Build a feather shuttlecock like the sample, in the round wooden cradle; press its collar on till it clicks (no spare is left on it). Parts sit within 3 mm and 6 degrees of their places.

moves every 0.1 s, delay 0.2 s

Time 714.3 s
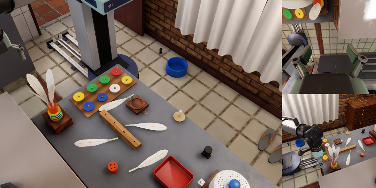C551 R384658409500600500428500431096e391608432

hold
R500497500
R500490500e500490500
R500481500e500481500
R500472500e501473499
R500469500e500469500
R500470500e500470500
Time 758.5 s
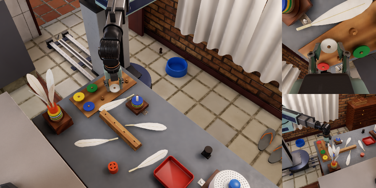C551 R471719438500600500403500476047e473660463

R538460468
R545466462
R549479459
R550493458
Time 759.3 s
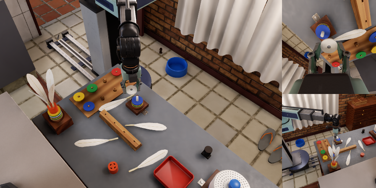C551 R495705418499600501403500476047e493649443

hold
hold
hold
R500501499
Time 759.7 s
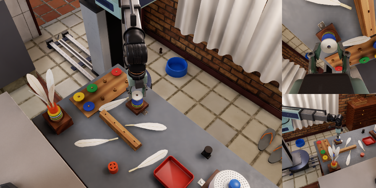C551 R497707417500600500403500476047e495651442

R500502499
R501505499
R501509500
R500515500
R500520500
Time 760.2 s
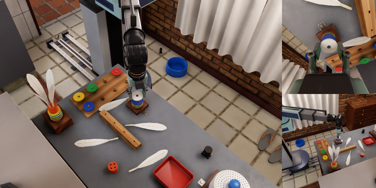C551 R497708417500600500403500476047e495652441

R500518500
R500513500500500500513
R500507500
hold
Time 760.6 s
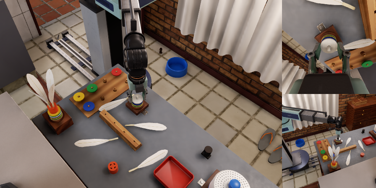C551 R497714417500600500403500476047e495656441

hold
hold
hold
R491484507499503500500
R479470514499506500500
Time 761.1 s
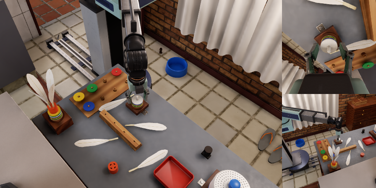C551 R497715417500600500403500476060e495657441

R462466523500510500500
R448474528500511500500
R439488530500511500500
R434498530500510500500
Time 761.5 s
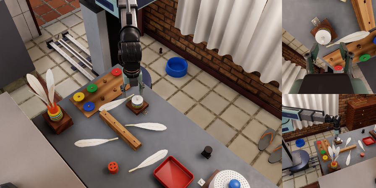C551 R488706422500600500401500484060e487650447

R432506529500509500500
R431511527500508500500
R430514526500507500500
R432515525500506500500
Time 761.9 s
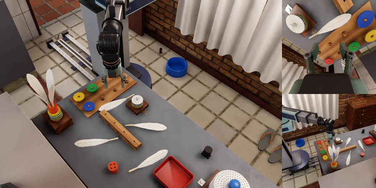C551 R467706431500600500400500495060e469650456

R442517521500505501500
R456517516500504501500
R474513510
R487508505
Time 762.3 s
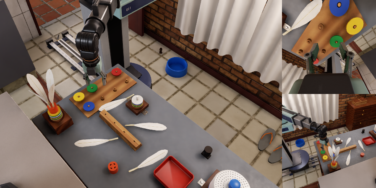C551 R446712438500600499400500501060e452655463

hold
hold
hold
hold
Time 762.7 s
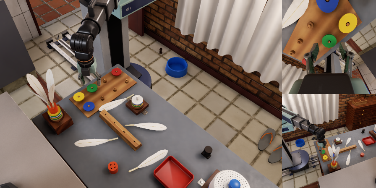C551 R444714439500600500400500502060e450656464

R499510500
R499520500501501500500
R499523500
R500520500
R500512500500500500500
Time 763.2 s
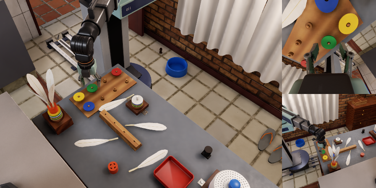C551 R444718439500600500400500502060e450660463

hold
hold
R500501500500500500483
R500500500
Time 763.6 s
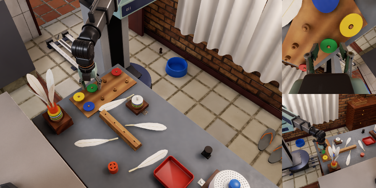C551 R444721439500600500400500502060e450662463

hold
hold
R500498500
R503489499
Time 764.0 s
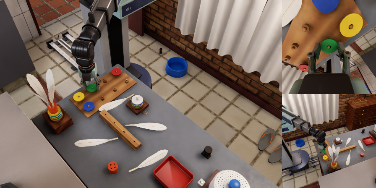C551 R444721439500600500400500502049e450662463

R508480497
R523477490
R539479483
R553484477
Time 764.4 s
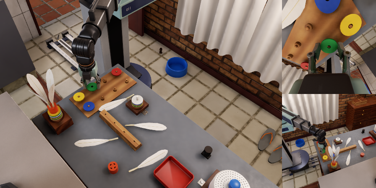C551 R446716438500600500400500502049e452659462

R559486474
R561487474
R562487474
R562488474
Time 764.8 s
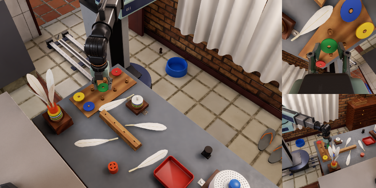C551 R463711431499600500400499502049e466654455

R562488474
R561488474
R559489475
R549494479
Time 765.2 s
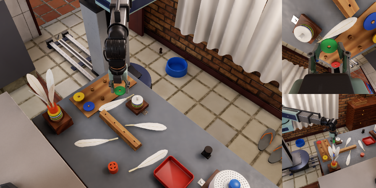C551 R485707422500600500400499502049e483651447

R536500484
R521503491
R510503496
hold
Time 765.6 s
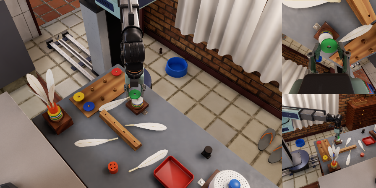C551 R497707417500600500400500502049e494650442

hold
hold
R500501500
R501503500
R501506500
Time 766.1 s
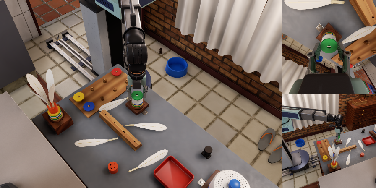C551 R497707417500600500400500502049e495651442

R501509500
R500513500
R500516500
R500515500
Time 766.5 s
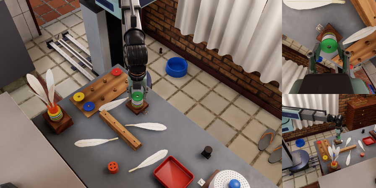C551 R497709417500600500400500502049e495653442

R500511500500500500512
R500506500
hold
hold
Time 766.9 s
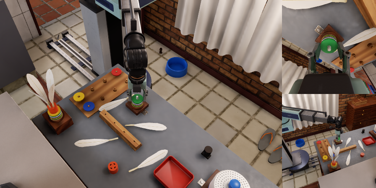C551 R497713417500600500400500502051e495656442

hold
hold
R488483501500501500500
R476466503500503500500
R462453505500504500500
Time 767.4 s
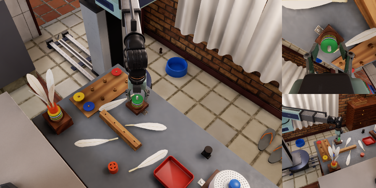C551 R496711417500600500400500503061e494656442

R454450507500505500500
R447453508500506500500
R442458509500507500500
R436468510500507500500
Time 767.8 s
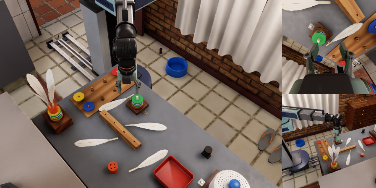C551 R482696419500600500400500508061e483643443

R432480510500507500500
R430496510500508501500
R431511510500508501500
R434525510500508501500
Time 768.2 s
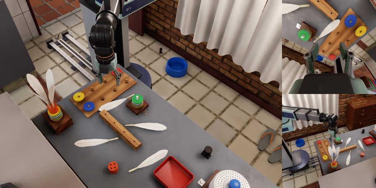C551 R463690421501600500401501515061e465636446

R438536509500507500500
R442544509500506500500
R447548508500506500500
R457545507
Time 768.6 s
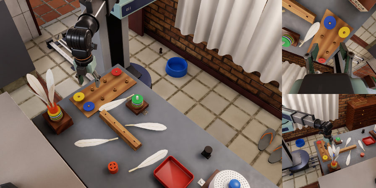C551 R441701424501600500403501524061e448644448

R469538505500504501500
R482526503
hold
hold
